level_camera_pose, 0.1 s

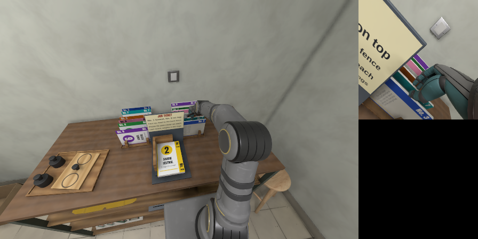R 77 506 584, -2 99 13, -16 -13 98, 13, tips 13 26 105, 18 52 105, 4 52 105. Base. Camera 695, 0 67 74, 100 0 0
R519627396498599513484487598013t500500500i500500500m500500500 B500500500

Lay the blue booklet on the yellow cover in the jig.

R519627396498599514484486598014
